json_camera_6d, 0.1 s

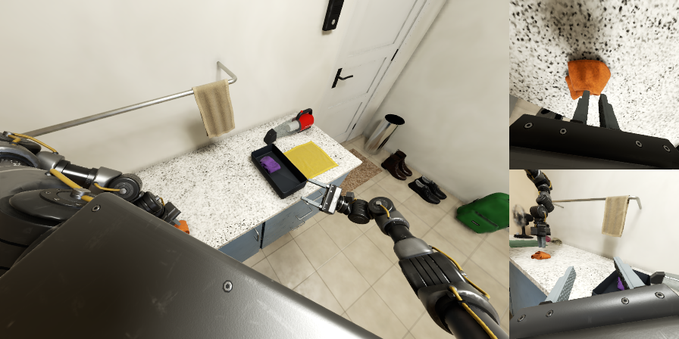R 216 83 696, -90 -39 19, 42 -88 21, 70. L -329 232 700, 6 56 83, 63 -66 40, 18. Base. Head 25 52. Camera 1039, 0 -62 -79
{"right": {"position": [0.216, 0.083, 0.696], "rotation": [-0.088, -0.271, -0.959, 0.422, -0.882, 0.211], "gripper": 0.070}, "left": {"position": [-0.329, 0.232, 0.700], "rotation": [-0.775, -0.496, 0.392, 0.629, -0.664, 0.403], "gripper": 0.018}, "base": [0.000, 0.000, 0.000], "head": [0.437, 0.908]}

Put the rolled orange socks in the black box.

{"right": {"position": [0.216, 0.083, 0.696], "rotation": [-0.087, -0.271, -0.959, 0.422, -0.882, 0.211], "gripper": 0.070}, "left": {"position": [-0.324, 0.225, 0.707], "rotation": [-0.775, -0.499, 0.388, 0.632, -0.612, 0.475], "gripper": 0.018}, "base": [0.000, 0.000, -0.001], "head": [0.435, 0.908]}
